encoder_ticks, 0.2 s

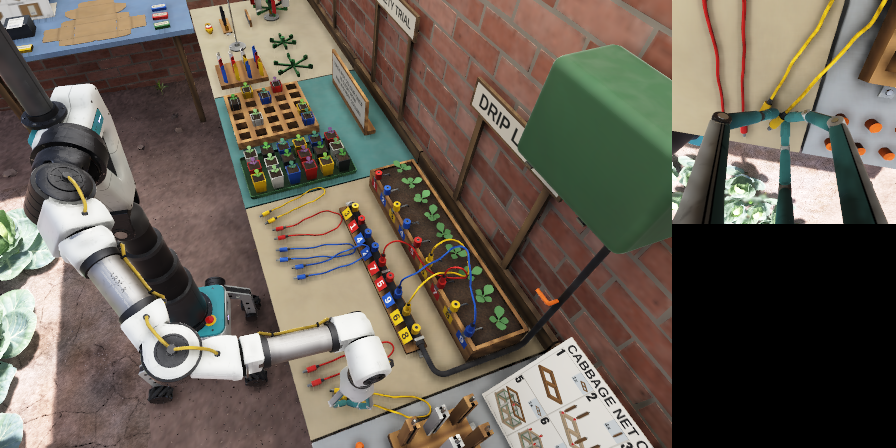R joints 54 57 -64 68 78 -84 110, 539 -549 47, -13 4 -99, -21 -98 -2, 7, tips 0 -15 199, 4 5 198, -6 6 197. Torso joints 427. Base. Camera 469 -840 1156, 10 61 -79, 98 -18 -1
2661,2698,1317,2824,2930,1088,3298,7,0,-15,199,4,5,198,-6,6,197,427,0,0,2048

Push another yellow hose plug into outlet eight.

2616,2767,1343,2982,2892,1204,3349,0,0,2,193,-12,-7,190,9,-5,190,427,0,0,2048
